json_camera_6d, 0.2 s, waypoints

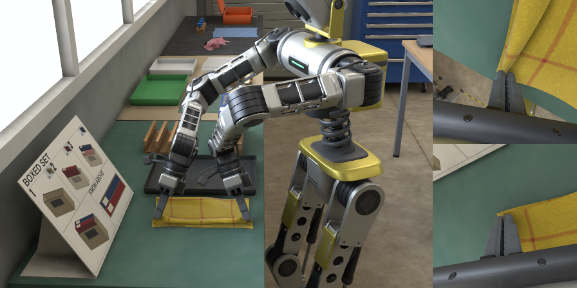R -164 198 1533, -34 94 6, 8 -4 100, 2. L 83 200 1516, 33 94 0, 9 -3 100, 2. Base. Camera 826, -3 -91 -40
{"right": {"position": [-0.164, 0.198, 1.533], "rotation": [-0.936, -0.346, 0.058, 0.075, -0.038, 0.996], "gripper": 0.002}, "left": {"position": [0.083, 0.200, 1.516], "rotation": [-0.939, 0.331, 0.092, 0.086, -0.034, 0.996], "gripper": 0.002}, "base": [0.000, 0.000, 0.000]}

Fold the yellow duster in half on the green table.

{"right": {"position": [-0.164, 0.198, 1.533], "rotation": [-0.937, -0.345, 0.058, 0.075, -0.037, 0.996], "gripper": 0.038}, "left": {"position": [0.083, 0.200, 1.516], "rotation": [-0.937, 0.337, 0.093, 0.088, -0.029, 0.996], "gripper": 0.037}, "base": [0.000, 0.000, 0.000]}
